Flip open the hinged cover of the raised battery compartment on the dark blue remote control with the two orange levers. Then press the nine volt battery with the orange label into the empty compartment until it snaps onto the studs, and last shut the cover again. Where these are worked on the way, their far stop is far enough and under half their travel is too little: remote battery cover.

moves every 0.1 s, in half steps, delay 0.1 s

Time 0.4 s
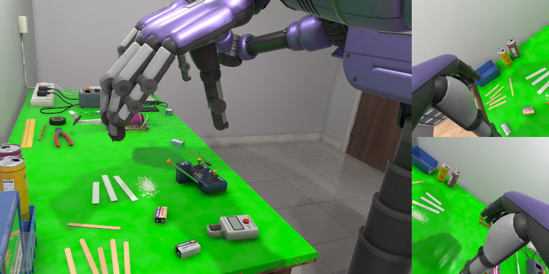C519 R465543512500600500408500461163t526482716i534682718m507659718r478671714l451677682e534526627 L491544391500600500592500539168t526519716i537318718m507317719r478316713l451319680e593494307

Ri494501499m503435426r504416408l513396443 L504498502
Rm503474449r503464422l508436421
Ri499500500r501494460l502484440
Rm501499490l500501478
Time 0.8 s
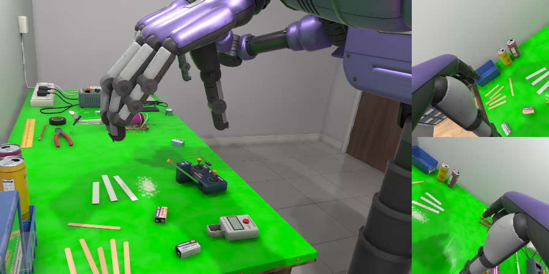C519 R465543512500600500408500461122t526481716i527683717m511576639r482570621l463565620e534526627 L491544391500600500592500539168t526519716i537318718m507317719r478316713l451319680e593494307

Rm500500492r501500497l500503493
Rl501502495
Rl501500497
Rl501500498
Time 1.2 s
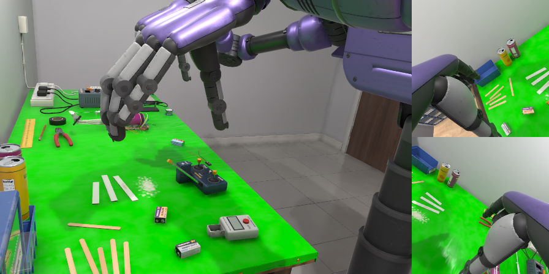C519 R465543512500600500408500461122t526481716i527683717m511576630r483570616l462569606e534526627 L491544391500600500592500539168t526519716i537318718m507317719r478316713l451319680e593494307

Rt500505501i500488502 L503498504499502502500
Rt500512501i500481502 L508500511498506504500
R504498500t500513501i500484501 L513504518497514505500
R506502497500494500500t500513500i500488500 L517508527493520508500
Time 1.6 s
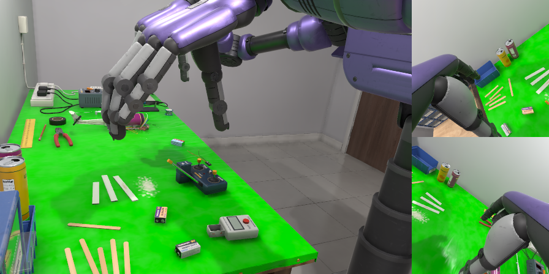C519 R465543512500600500408500461105t527491718i527666719m511576630r483570616l463568605e534526627 L491544393499600499593502536168t526519716i537318718m507317719r478316713l451319680e593494307

R510506490499488497500t500513500i500487500 L520512531493526510500
R512508486499484497500t500513500i500487500 L522512539492530511500
R514510483499482497500t500513500i500488500 L524514540491532513500
R516512479499478497500t500512500i500487500 L526514541492534514500e518522483
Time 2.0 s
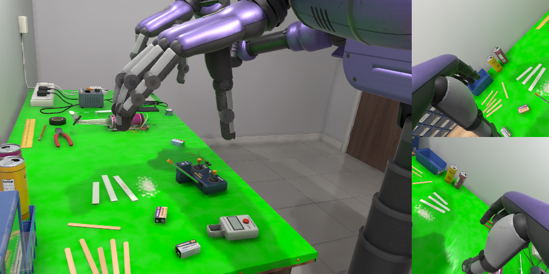C519 R467545509502600501412502452080t527507718i527650719m511576630r483570616l463568605e535527627 L495547399490599493598511516168t526519716i537318718m507317719r478316713l451319680e595496304

R517514477497474496500t500512500i500488500 L526516541493534512500e520520479
R519516474498474495500t500511500i500488500 L526516541493534512500
R520518472498472495500t500511500i500488495 L527518542493534512500
R520518472497472494500t500510500i500488489 L526516541493534512500
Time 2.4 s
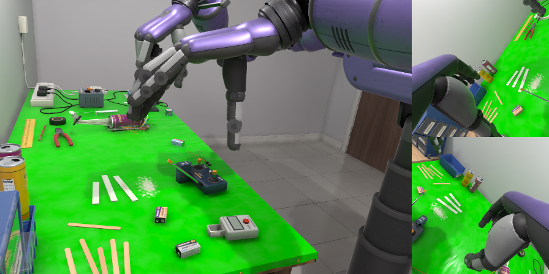C519 R471548504505600502423505436057t527522718i527634719m511576630r483570616l463568605e534528626 L499550408477597490597522489168t526519716i537318718m507317719r478316713l451319680e598498300

R520516472497472494500t500510500i502488481 L525514538492534511500
R520516472497472496500t500510493i502490484 L524516540492534511500
R520518472497472496500t500510487i502490491 L525518538494534511500e523516478
R520518472498474495500t501509483i500497498 L526518537494534511500
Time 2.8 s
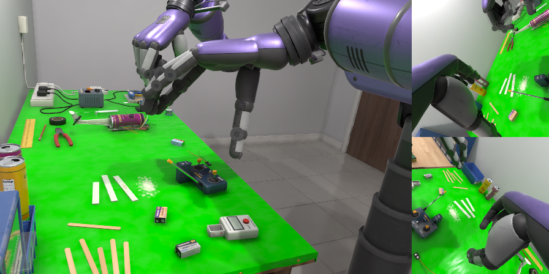C519 R475553497509600503440508421035t527536714i529618699m511576630r483570616l463568605e532532622 L503553416465593490588529463168t526519716i537318718m507317719r478316713l451319680e602502297

R520516472498474495500t501509485i500496500 L525516538493534512500
R520516472498472495500t502510491 L526516539493534512500
R520518472497472494500t501506500i500497499r500500499 L525518538493534512500
R518518471497474494500t500504502i501491496m500501497r500501496l500500496 L523516537493534512500
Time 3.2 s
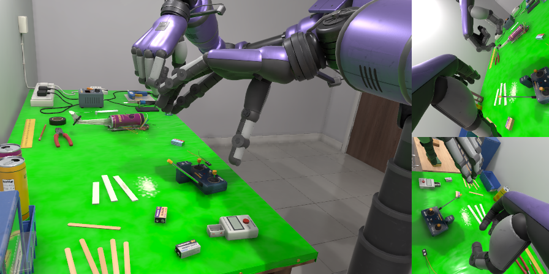C519 R479557491513599505459510409020t529548697i529614698m511575629r483570616l463568605e529535616 L507557425454588494572534440168t526519716i537318718m507317719r478316713l451319680e606504294

R520518472498474495500t500499499i500499500m500501501r499500500l501500500 L523518537493534512500e517502484
R521518470498472495500t501499497r500500501 L522516535493534512500e517498486
R521516470498472495500t501504497i500501501l500500502 L522516535494534511500e514496487
R520516472500472496500t500503499i500501500 L524516536494534511500e509492491
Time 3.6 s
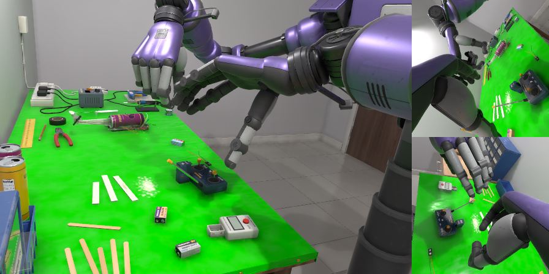C519 R483561485516598507480510403020t529549696i530612698m511576630r483570615l463568604e526539608 L511560433444583500551535421168t526519716i537318718m507317719r478316713l451319680e608504291

R520520472500474496500i500499500 L522518535493534512500
R521516470498474495500i499500500 L522518535492534511500
R521516470498472495500l501500500 L520518534492534511500
R518516471497472496500 L519516536492534511500
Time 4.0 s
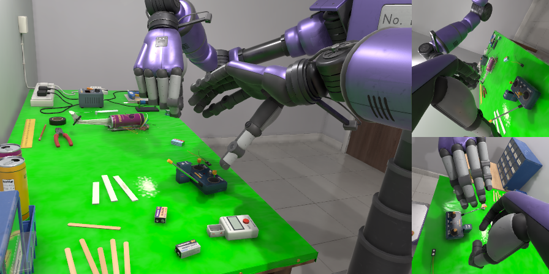C519 R487565479518598511502511401017t529552696i529612698m511576630r483570616l462568604e522542599 L515564441437577510525532409168t526519716i537318718m507317719r478316713l451319680e609501290

R520518472498472495500 L521516536493532510500
R522518471498472495500 L519516536493532510500
R521518470500474496500 L519518533493532510500
R521518470500474496500 L516524529493528510500
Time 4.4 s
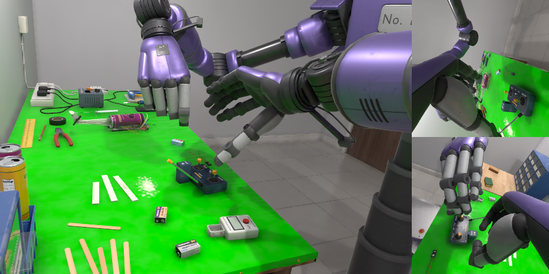C519 R491569473519597514524509403017t529552696i529612698m511576630r483570616l463568604e519544589 L519567450434572521498527404168t526519716i537318718m507317719r478316713l451319680e606494292

R521518470500472496500 L513530523494522506500
R521518470500472496500e479492443 L509534514
R520522472500474496500e477480454 L503532504498502499500
R516528475499478497500e484490457 L502520501
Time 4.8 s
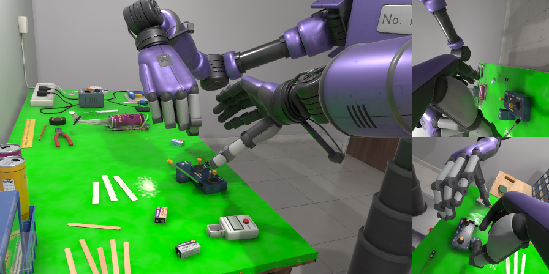C519 R495574467520596519544509411017t529552696i529612698m511576630r483570616l463568604e515545578 L521574454434569528484523404168t526519716i537318718m507317719r478316713l451319680e603490295

R515536481496484498500
R511542488496490498500
R507542495498494499500
R504536497
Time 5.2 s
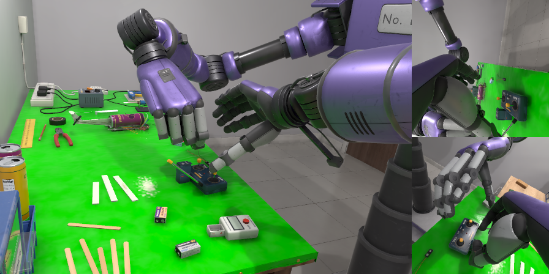C519 R497582463520596521555507417017t529552696i529612698m511576630r483570616l463568604e514545572 L521575454434570527484523404168t526519716i537318718m507317719r478316713l451319680e603492295

R503528499
R502514501
hold
hold
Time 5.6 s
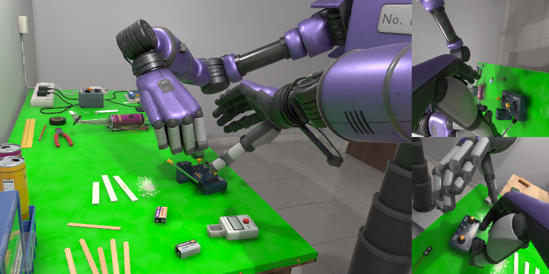C519 R498588463520596521556507417017t529552696i529612698m511576630r483570616l463568604e515548572 L521575454434570527484523404168t526519716i537318718m507317719r478316713l451319680e603492295

hold
hold
hold
R504496500
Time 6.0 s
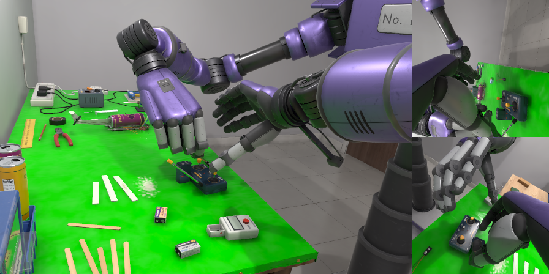C519 R498587463519596521555507417017t529552696i529612698m511576630r483570616l463568604e515548572 L521575454434570527484523404168t526519716i537318718m507317719r478316713l451319680e603492295

L505498503
R504496502
hold
hold
